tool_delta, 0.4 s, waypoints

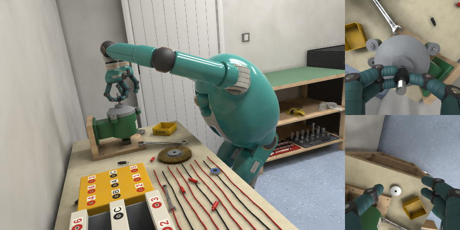R -281 267 1411, 1 100 1, 78 -1 62, 68, tips 0 -43 145, 12 42 147, -12 41 146. L -280 251 1133, 0 100 0, -68 1 -74, 14, tips 0 17 129, 12 -15 131, -12 -14 131. Base. Camera 1282, -3 29 96, 99 12 0

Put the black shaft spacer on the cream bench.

R500500500500500500501t500500500i500501500m500500500 L500501457499500501486t500495497i500507497m500507496 B499500500
